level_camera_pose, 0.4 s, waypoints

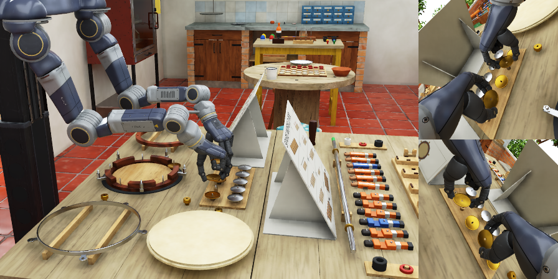R 6 593 1347, 2 100 1, 95 -2 32, 41, tips 15 18 124, 24 75 125, 6 75 125, -10 40 61, -21 40 55. L 23 586 1469, 2 100 -2, -65 2 76, 41, tips 15 -19 124, 24 -75 125, 6 -75 125, -10 -40 61, -21 -40 55. Base. Camera 654, 0 33 94, 100 1 0
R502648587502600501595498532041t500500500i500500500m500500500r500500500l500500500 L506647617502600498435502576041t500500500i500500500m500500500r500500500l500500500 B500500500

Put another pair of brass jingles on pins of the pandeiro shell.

R492642590501600501600499504027t501509499i499494499m500496499r500500497l500501498 L489642625501600499455501590026t501490498i499506499m500504499r500499497l500499498
